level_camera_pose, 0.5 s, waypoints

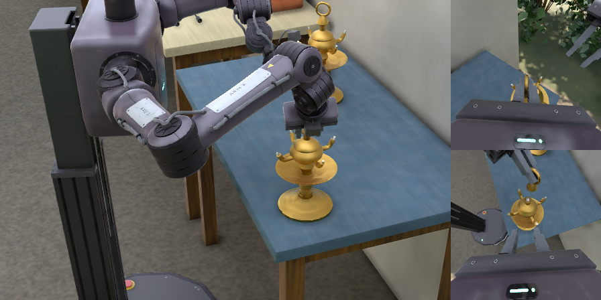R 149 817 1322, 2 82 57, 100 -6 4, 33. L 174 824 1471, 59 61 -53, -67 1 -74, 6. Base. Camera 1910, -2 54 84, 100 4 0
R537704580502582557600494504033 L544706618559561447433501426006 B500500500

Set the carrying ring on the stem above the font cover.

L540710611559561448434501425000 B500501500
